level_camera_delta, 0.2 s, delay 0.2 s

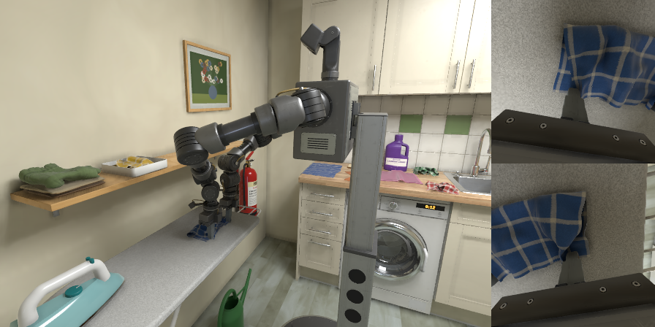R -88 558 1171, -6 100 1, 44 2 90, 0. L -154 558 1016, -4 100 4, 45 -2 89, 0. Base. Camera 1451, 0 23 97, 100 1 0

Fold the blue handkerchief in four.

R503501510500500500501 L493501491500500500500 B500500500
